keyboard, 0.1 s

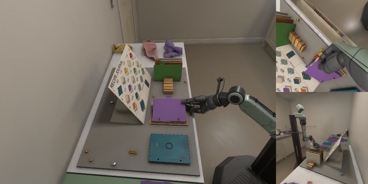R 199 747 714, -99 7 15, 11 95 30, 0, tips 19 46 148, 30 64 150, 9 64 149, -13 45 71. Base. Camera 817, -6 67 74, 100 8 0

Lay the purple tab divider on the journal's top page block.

> index 0 1 0
